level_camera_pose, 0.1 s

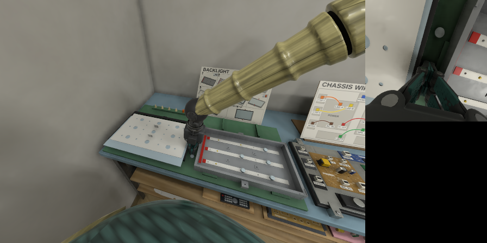R 49 491 349, -1 100 0, 96 1 -28, 0. Base. Head 30 42. Camera 521, 0 67 74, 100 0 0
R512623337499600500596501472000 B500500500 E500500

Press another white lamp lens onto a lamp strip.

R511623333499600500596501472000
